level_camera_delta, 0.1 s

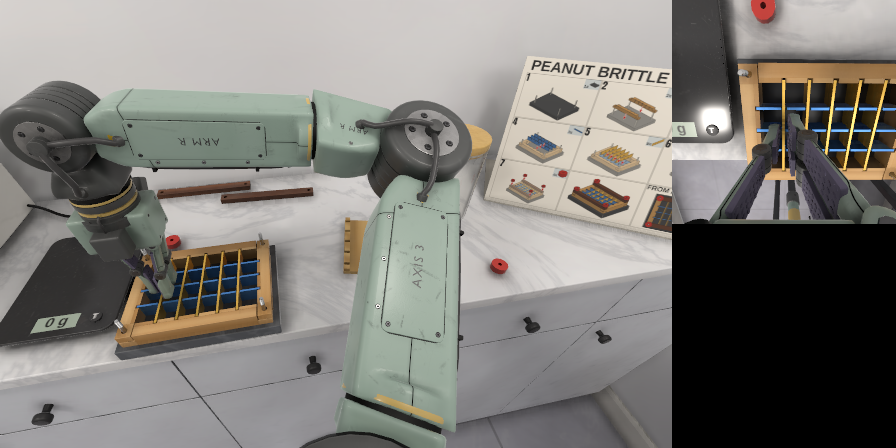R -265 384 289, 1 100 0, 98 -1 19, 9. Base. Head 9 43. Camera 449, 0 68 73, 100 0 0

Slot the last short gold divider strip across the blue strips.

R500500500500500500505 B500500500
